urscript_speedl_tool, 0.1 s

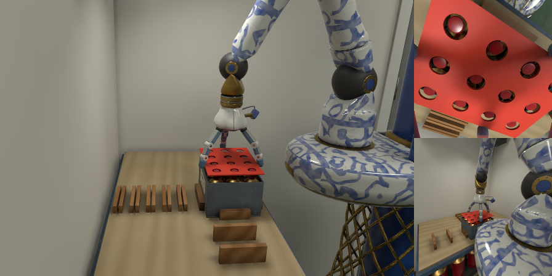R 75 350 916, 1 100 1, 13 0 -99, 142, tips 0 -88 142, 78 44 142, -78 45 142. Base. Camera 485, 1 31 95, 100 -4 0

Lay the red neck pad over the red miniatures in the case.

speedl(in_tool([0.009, 0.000, 0.043, 0.00, 0.00, 0.00]), a=5)
rq_move(0)
set_thumb([0.000, 0.000, 0.000])
set_index([0.000, 0.000, 0.000])
set_middle([0.000, 0.000, 0.000])
set_base([0.000, 0.000, 0.00])
